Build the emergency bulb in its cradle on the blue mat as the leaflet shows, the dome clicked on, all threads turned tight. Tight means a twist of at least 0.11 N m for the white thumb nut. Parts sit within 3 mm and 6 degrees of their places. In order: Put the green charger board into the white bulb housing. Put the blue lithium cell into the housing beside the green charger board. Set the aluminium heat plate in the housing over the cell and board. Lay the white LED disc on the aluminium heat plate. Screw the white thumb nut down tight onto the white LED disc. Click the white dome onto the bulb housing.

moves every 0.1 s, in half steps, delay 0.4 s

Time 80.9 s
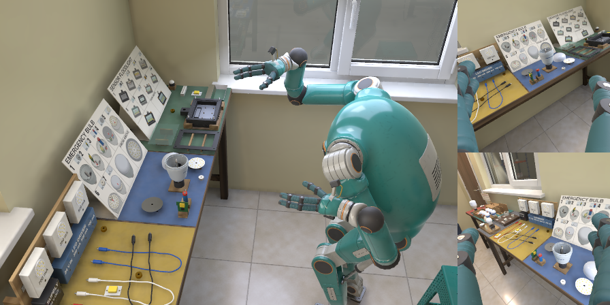C540 R518717607420507440441510580126t500425646i512574647m488574647e573776680 L550752497418507556555530578126t500575645i512426647m488426647e626813488

hold
R500494500 L500496500
R502480498e501486490 L502484500e488492497
R504464498500500502500e503472484 L502466498500500502500e478480497
R504450498502500502500e507458484 L502454498e478470493
R504442498502500502500e507450484 L502446500502500502500e481462485
R504442498e509448489 L502448500e471466484
R502452498e515456491 L502458502498502500500e399484478
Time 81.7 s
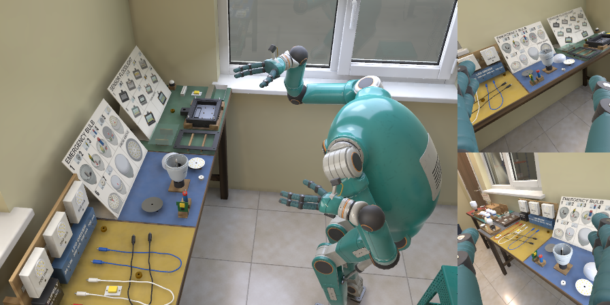C540 R519712606420507440440509580126t500425646i512574647m488574647e573772679 L551747497417506556555530578126t500575645i512426647m488426647e624810487

R502460498500500500500e521460491 L508466499494500494500e314480466
R500460498e525460492 L509456491500496502500e281458476
R500460500e527460490 L511442487509498515500e342446500
R500460502e529462488 L519438489511500519500e423448509
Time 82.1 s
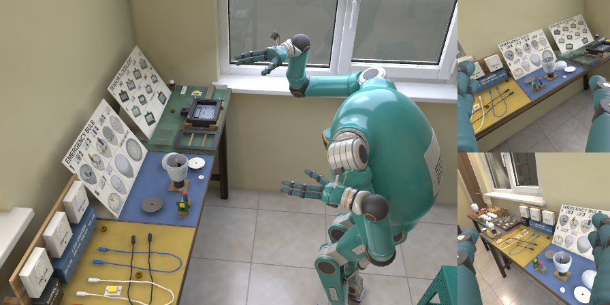C540 R520700606420506440440508580126t500425646i512574647m488574647e575762676 L552737497418505557556531577126t500575645i512426647m488426647e612804483

R500464502e533464488 L529442488509500517500e471456510
R496478502e541472487 L529452488507500514500e483460515
R490496503498500496500e541486487 L519470491505500510500e487470519
R488510507e525502490 L506488496
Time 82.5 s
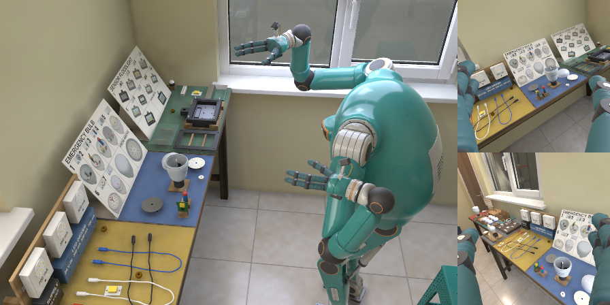C540 R520691606420506440440508580126t500425646i512574647m488574647e580752674 L554725495417496556553531579126t500575645i512426647m488426647e579795482

R492514505498500496500
R498504502
hold
hold
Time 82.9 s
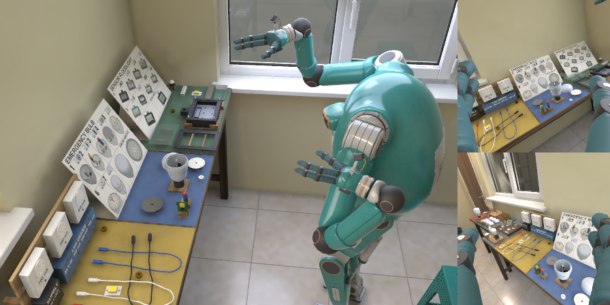C540 R518688607421507440440509580126t500425646i512574647m488574647e588749671 L559717493418488556550532580126t500575645i512426647m488426647e576788485

hold
B502502501
B504506503
R498498498 B506510505
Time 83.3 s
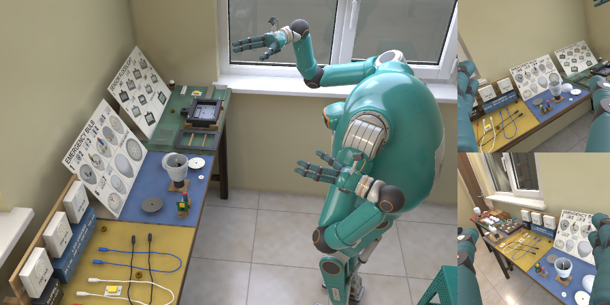C540 R518689607421507439440510580126t500425646i512574647m488574647e587750671 L558718493418488556550532580126t500575645i512426647m488426647e576788484

B508514507
B511517509
B513520511
B515523513
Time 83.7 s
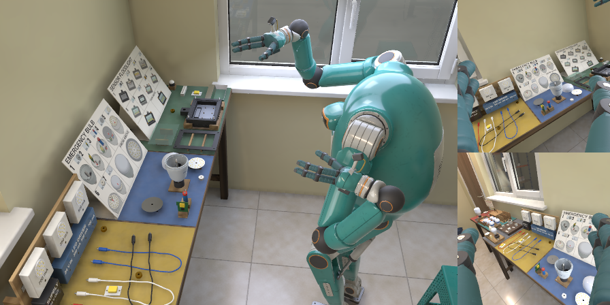C540 R516689605421507439440510579126t500425646i512574647m488574647e584750669 L557717492417488555549532581126t500575645i512426647m488426647e575788482

B517526514
B519529516
B520532517
B521534518
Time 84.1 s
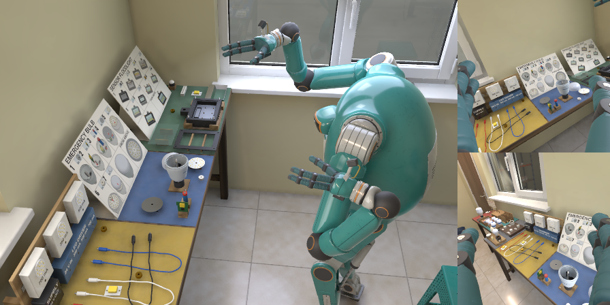C540 R506689596423507436437510577126t500425646i512574647m488574647e573749662 L551717484416488552547532582126t500575645i512426647m488426647e569788475

B522535519
B523536519
B524538520
B524539521
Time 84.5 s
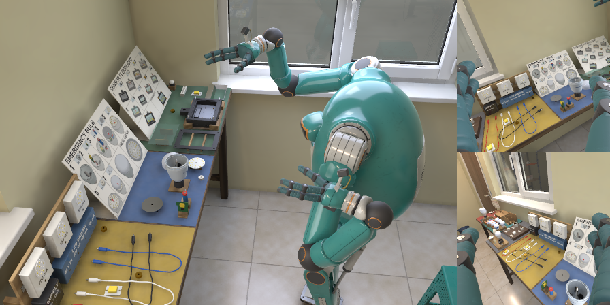C540 R491689581427507433433510574126t500425646i512574647m488574647e554749651 L542717472413488548542532585126t500575645i512426647m488426647e561788464

B524539521
B524539521
B525539520
B524538520
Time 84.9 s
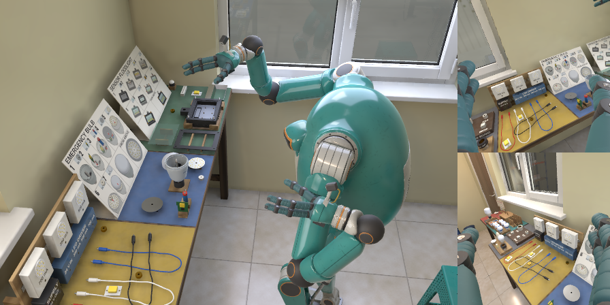C540 R475689562431507428429510570126t500425646i512574647m488574647e534749636 L532717456410488543537532587126t500575645i512426647m488426647e551788449

B523537520
B522535519
B521533518
B520531517
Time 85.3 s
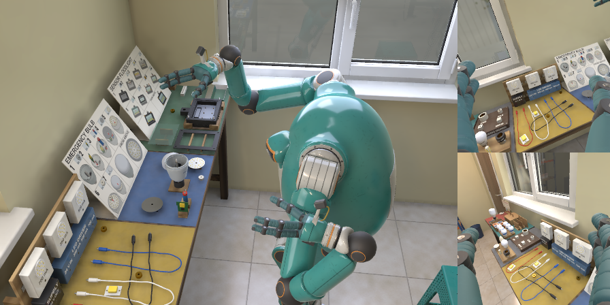C540 R459689541435507424425510565126t500425646i512574647m488574647e513749619 L523717439408488537532532589126t500575645i512426647m488426647e542788434

B519529516
B517527514
B515524513
B513521511
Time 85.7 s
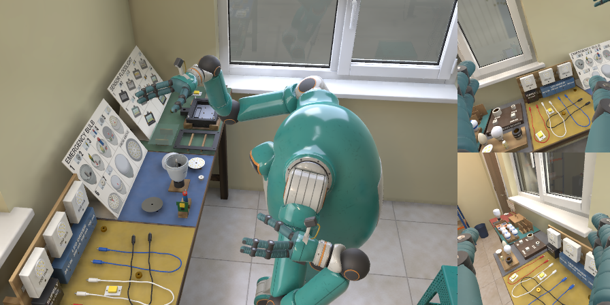C540 R446689523440507421421510561126t500425646i512574647m488574647e496749603 L516717424406488532527532591126t500575645i512426647m488426647e535788420

B511518509
B509514507
B507510506
B505506504
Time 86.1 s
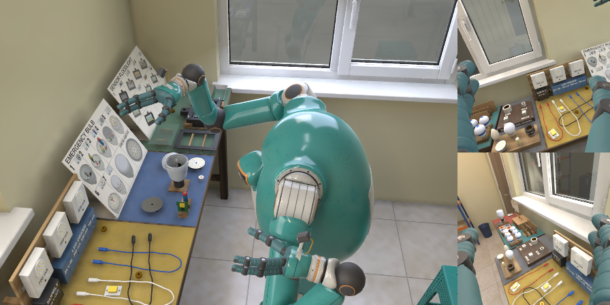C540 R438689509443507418419510557126t500425646i512574647m488574647e484749591 L511717413405488528523532592126t500575645i512426647m488426647e531788410

hold
hold
hold
hold
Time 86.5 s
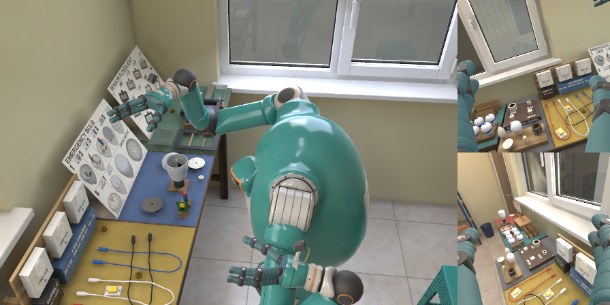C540 R434689502445507417418510556126t500425646i512574647m488574647e479749585 L509718408404488526521532592126t500575645i512426647m488426647e529788405

hold
hold
R500498502500500502500
R496494504500502506500
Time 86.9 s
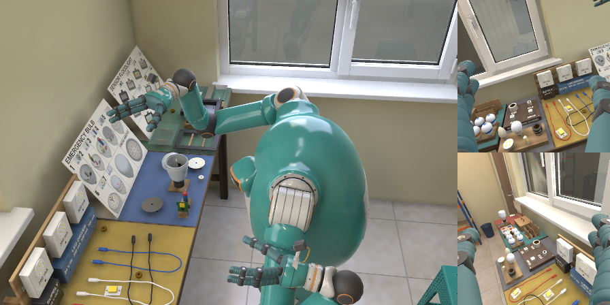C540 R434689503444507417418510556126t500425646i512574647m488574647e479749585 L509717408404488526521532592126t500575645i512426647m488426647e529788405

R492488505499506512500
R485480509499508518500
R483470515500512526500e501496514
R481462521500516536500e503494518
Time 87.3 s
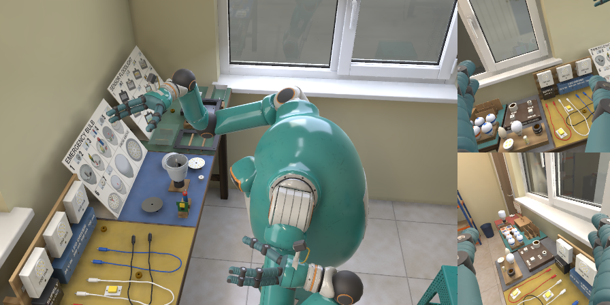C540 R434688503444506417418508556126t500425646i512574647m488574647e479749586 L509717408404488526521532592126t500575645i512426647m488426647e529788405

R482454527501518544500e503496518
R484448529503520550500e503498518
R488440533506522557500e505496520
R498434536510526565500e505494522
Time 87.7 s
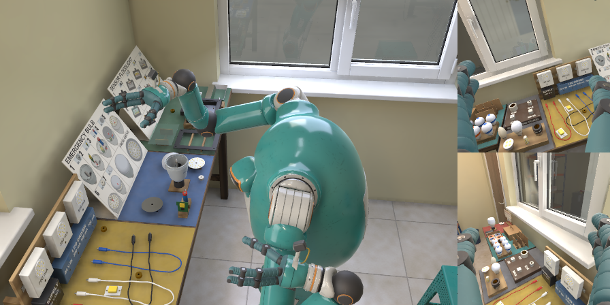C540 R430682506437494423423493563126t500425646i512574647m488574647e479749588 L509717408404488526521532592126t500575645i512426647m488426647e529788405

R510430537511530573500e506496526
R524432534515532579500e506496528
R542430529521534585500e508494529
R557438522524534590500e510494529
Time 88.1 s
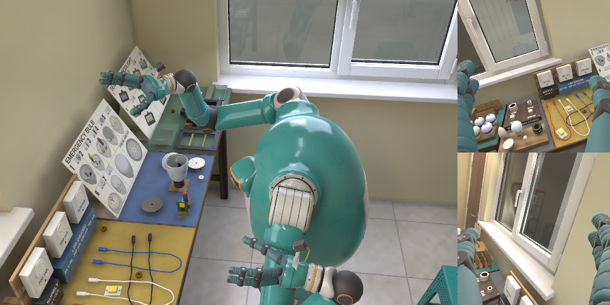C540 R428668513433470433445460573126t500425646i512574647m488574647e480747593 L509717408404488526521532592126t500575645i512426647m488426647e529788405

R571450511528536594500e510492531
R584468499532538598500e512492533
R597486486536538602500
R602510472542538605500
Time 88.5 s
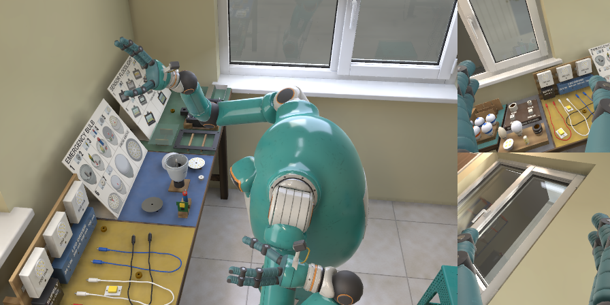C540 R437653519447440441500430571126t500425646i512574647m488574647e482746599 L509717408404488526521532592126t500575645i512426647m488426647e529788405

R601540462545536607500
R595568456547532609500
R583596453551528609500e516488533
R565622454555526608500e516488533
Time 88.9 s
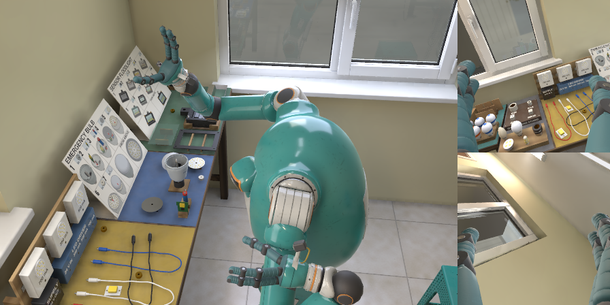C540 R458650516481429432569442542126t500425646i512574647m488574647e485744606 L509717408404488526521532592126t500575645i512426647m488426647e529788405

R546644463557522606500e518484533
R525660478562516602500e518482533
R504670496566510596500e518482531
R483674517568506590500e518482531
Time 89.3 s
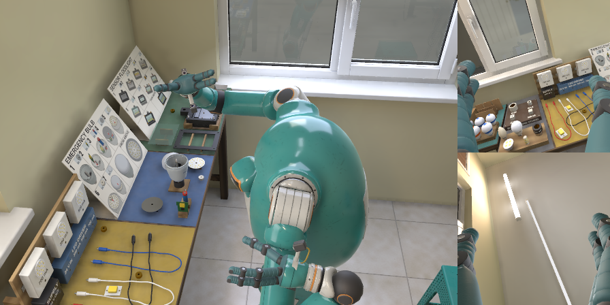C540 R476671506512458410599506511126t500425646i512574647m488574647e488741614 L509717408404488526521532592126t500575645i512426647m488426647e529788405

R470668538571502585500e518480529
R456658559573500575500e518480527
R449642579574498567500e518480525
R446624593572496559500e519480523
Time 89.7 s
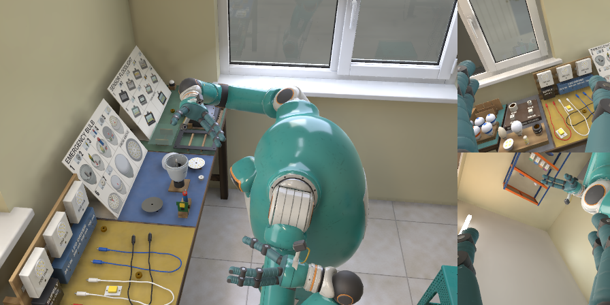C540 R478709505515516402573565522126t500425646i512574647m488574647e493739621 L509717408404488526521532592126t500575645i512426647m488426647e529788405

R445604603571494551500e517482521
R449586609568496540500e515484519
R455568609564496532500e515486519
R461550606558496528500e513486515
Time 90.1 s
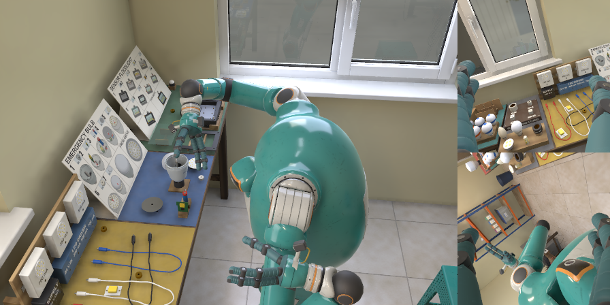C540 R467741522495567426534571561126t500425646i512574647m488574647e497735627 L509717408404488526521532592126t500575645i512426647m488426647e529788405

R468532600553498523500e511486513
R476524591547500517500e509490511
R481514577541500513500e507490508
R486508563534500508500e506492504
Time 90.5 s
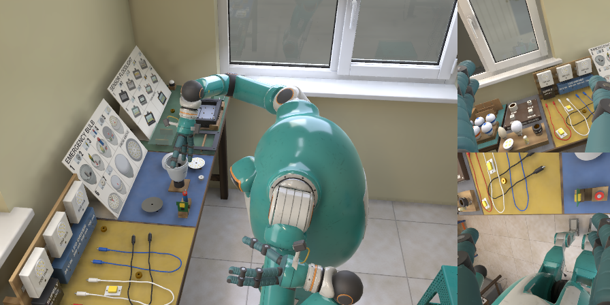C540 R457757547476590463516541590126t500425646i512574647m488574647e501732631 L509717408404488526521532592126t500575645i512426647m488426647e529788405

R491506550526502506500e506494504
R494504536518502503500e504498504
R497500520510500503500
hold
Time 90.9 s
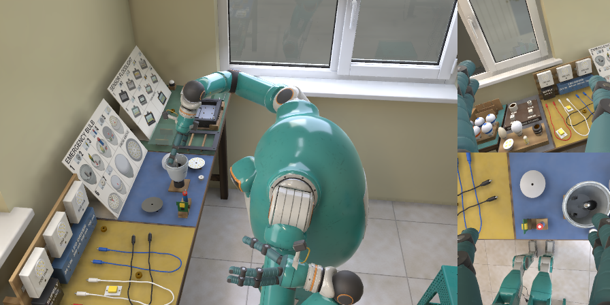C540 R452761565467594492512513598126t500425646i512574647m488574647e503731633 L509717408404488526521532592126t500575645i512426647m488426647e529788405

R500500500
hold
hold
R503514486500500502500t500503500i500497500m500497500
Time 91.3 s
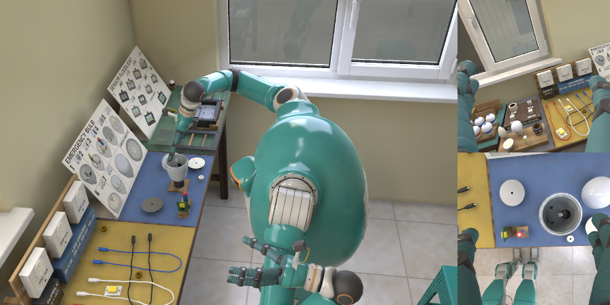C540 R451761571465594500512505599126t500425646i512574647m488574647e504730634 L509717408404488526521532592126t500575645i512426647m488426647e529788405

R506530472498500504500t500512500i500488500m500488500
R509552456496500506500
R512572443494500502500t500510499i500490499m500490499
R513590429495498484500t500507499i500489499m500489499
R511598423498498464500t500506500i500489500m500489500
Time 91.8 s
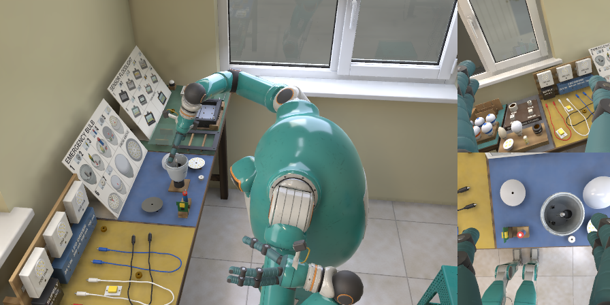C540 R452765568464593499512505599122t500430646i512569647m488569647e503732633 L509717408404488526521532592126t500575645i512426647m488426647e529788405

R507596426503500454500t500506500i500488500m500488500e443534422
R506584438507500452500t500506500i500487500m500487500e447514426
R505564460506500468500t500508500i500488500m500488500
R503544478503500484500t500508500i500488500m500488500
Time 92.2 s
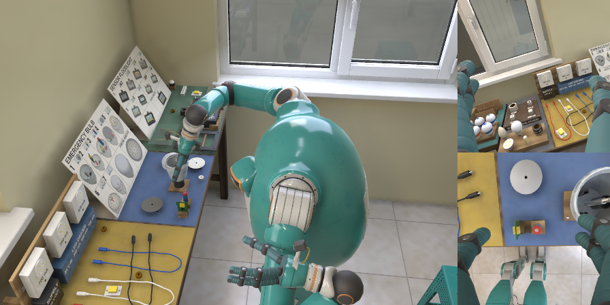C540 R455783553475597496512507599096t500442645i512554646m488554646e496744622 L509717408404488526521532592126t500575645i512426647m488426647e529788405

R502524492t500509500i500488500m500488500
Rt500509500i500488500m500488500
R500500500t500509500i500488500m500488500
Rt500510500i500488500m500488500
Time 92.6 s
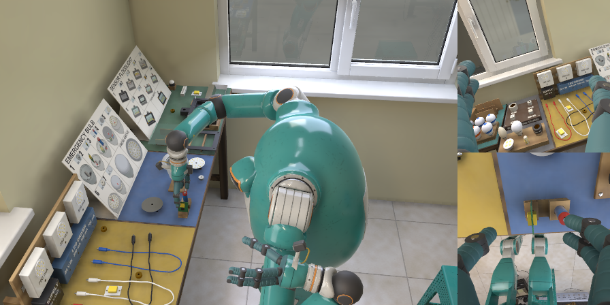C540 R456798544500600501513499599073t500450646i512540647m488540647e488747610 L509717408404488526521532592126t500575645i512426647m488426647e529788405

Rt500512500i500489500m500489500
Rt500512500i500495500m500495500
Rt500512500i500496500m500496500
Rt500512500
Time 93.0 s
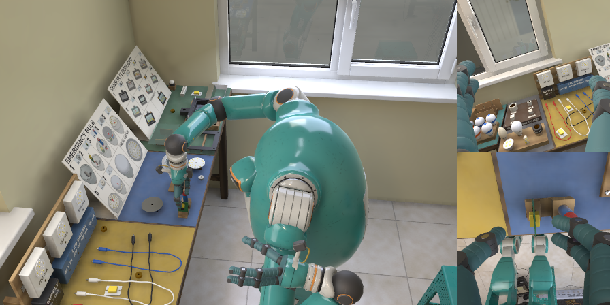C540 R457799543500600500513500599047t500461646i512525647m488525647e488748610 L509717408404488526521532592126t500575645i512426647m488426647e529788405

Rt500507498i500493498m500493498
Rt500503500i500499500m500499500
Rt500509497i500494498m500494498
Rt500521492i500486495m500486495
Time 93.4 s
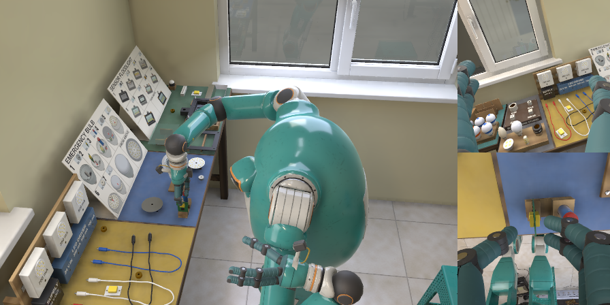C540 R457799543500600500513500599026t500476646i512519647m488519647e488748610 L509717408404488526521532592126t500575645i512426647m488426647e529788405

Rt500503500i500498500m500498500
Rt500493503i500506502m500506502
R500502500t500489505
R498512500
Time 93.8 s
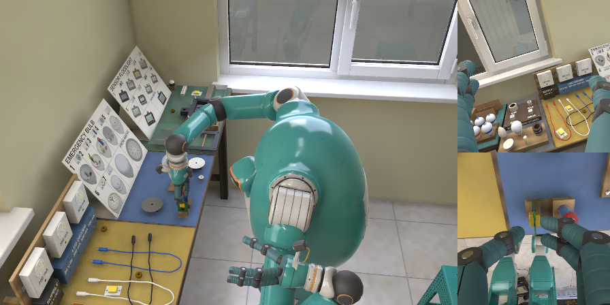C540 R457799543500600500513500599006t500488642i512511644m488511644e488748610 L509717408404488526521532592126t500575645i512426647m488426647e529788405

R498522500500498500500i500503501m500503501
R500524500
R500520500
R500520500
